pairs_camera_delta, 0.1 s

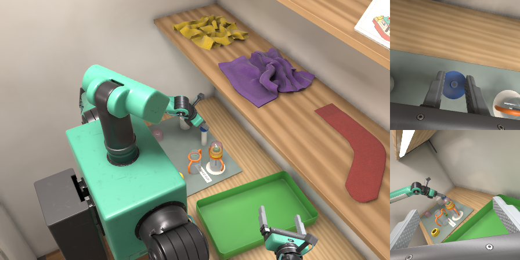R 256 257 1112, 0 -61 79, 94 27 20, 110. L 45 -23 1758, 51 39 77, 49 60 -63, 30. Base. Camera 1339, -1 -72 -69

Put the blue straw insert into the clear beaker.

R: position x=+0 y=+0 z=+0 rotation rx=+0.1 ry=+0.0 rz=+0.0 | L: position x=+0 y=+3 z=+3 | base forward=+0 left=+0 turn_left=+0.0
